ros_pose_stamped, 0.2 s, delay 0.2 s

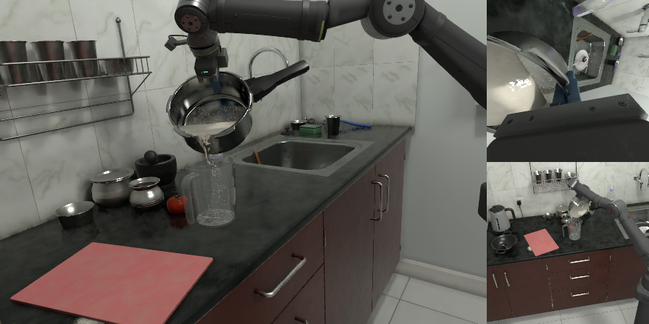R 704 -314 467, -19 -63 -75, -22 -72 66, 3. Camera 769 630 528, -12 -95 -28, -99 15 -8
pose: {position: {x: 0.7037, y: -0.3137, z: 0.4670}, orientation: {x: 0.926, y: -0.138, z: -0.051, w: 0.348}}
gripper: {position: 0.0029}

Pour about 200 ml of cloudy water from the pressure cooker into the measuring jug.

pose: {position: {x: 0.7039, y: -0.3100, z: 0.4715}, orientation: {x: 0.929, y: -0.138, z: -0.052, w: 0.340}}
gripper: {position: 0.0004}
